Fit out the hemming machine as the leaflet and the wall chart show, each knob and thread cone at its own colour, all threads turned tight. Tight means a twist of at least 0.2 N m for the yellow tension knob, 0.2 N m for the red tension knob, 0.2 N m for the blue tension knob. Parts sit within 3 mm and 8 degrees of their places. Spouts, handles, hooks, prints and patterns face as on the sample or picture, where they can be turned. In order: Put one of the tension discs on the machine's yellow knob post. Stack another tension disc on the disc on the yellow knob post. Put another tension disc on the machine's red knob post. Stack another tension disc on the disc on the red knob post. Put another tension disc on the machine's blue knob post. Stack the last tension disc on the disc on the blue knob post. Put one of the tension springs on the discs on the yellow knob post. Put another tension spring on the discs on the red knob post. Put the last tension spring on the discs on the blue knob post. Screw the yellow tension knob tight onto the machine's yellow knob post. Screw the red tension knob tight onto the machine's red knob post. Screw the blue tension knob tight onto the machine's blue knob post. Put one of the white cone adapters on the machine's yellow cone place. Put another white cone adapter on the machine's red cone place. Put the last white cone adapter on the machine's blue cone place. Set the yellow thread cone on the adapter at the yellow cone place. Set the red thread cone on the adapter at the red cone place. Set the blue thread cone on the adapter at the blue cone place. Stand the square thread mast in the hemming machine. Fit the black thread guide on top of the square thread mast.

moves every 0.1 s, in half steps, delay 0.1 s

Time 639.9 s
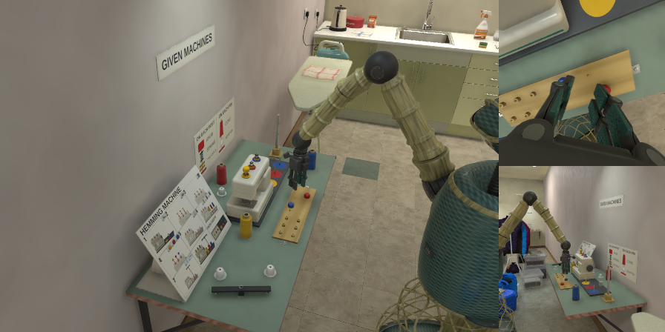C533 R560775639500600500574500567038e617618600

R550544526500442500500
R553548527500444500500
R545540524501456502500
R536528517502470499500
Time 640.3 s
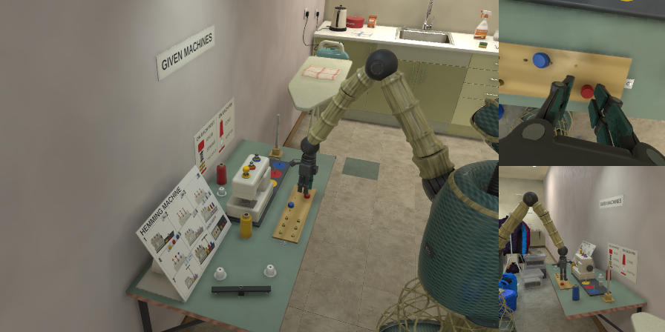C533 R571785644500600499541501591038e622621616

R519514509502484499500
R507504501
hold
hold
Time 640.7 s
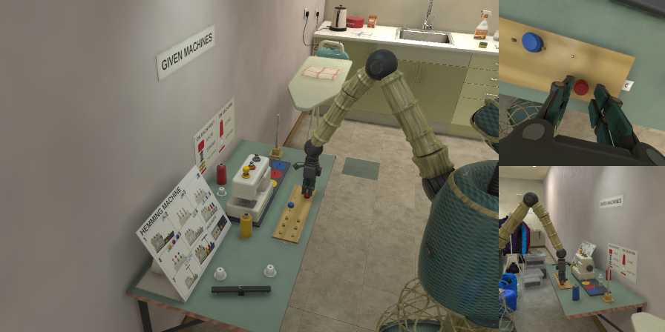C533 R573787645500600500535500594038e623622618

R498522496
R497542497
R497536499
R497516499500500500463
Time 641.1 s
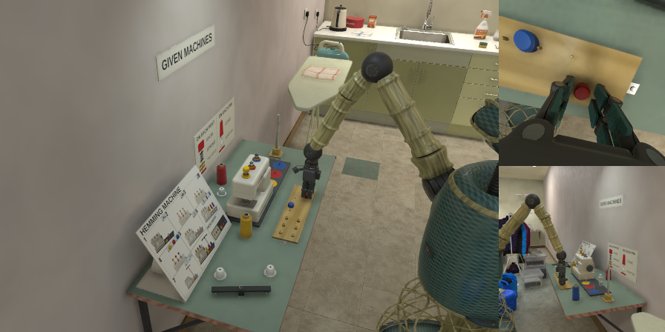C533 R573793645500600500535500594038e618626620

hold
R501498497
hold
R500498500
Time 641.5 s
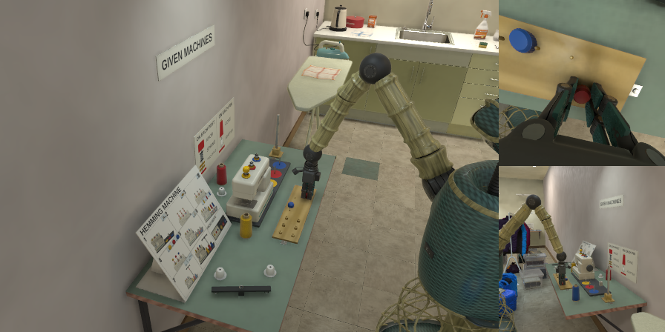C533 R573794645500600500535500594025e618626620

R500480500500498500500
R497460497500490500500
R488452492500472500500
R476452489500454500500
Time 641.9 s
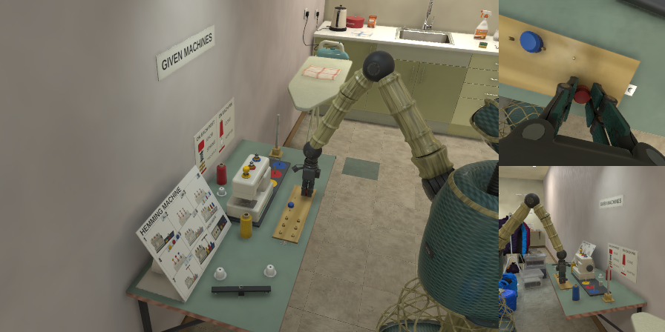C533 R571787644500600500525500597025e622622619

R467454488500442500500
R466454486500440500500
R467454484500440500500
R465454484501440502500
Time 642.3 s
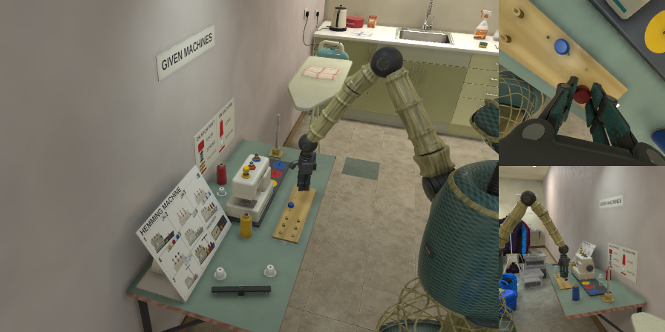C533 R564777642500600500481500598025e630620622

R463454485501440502500
R464454487500440500500
R466454486502440499500
R463454485500438500500
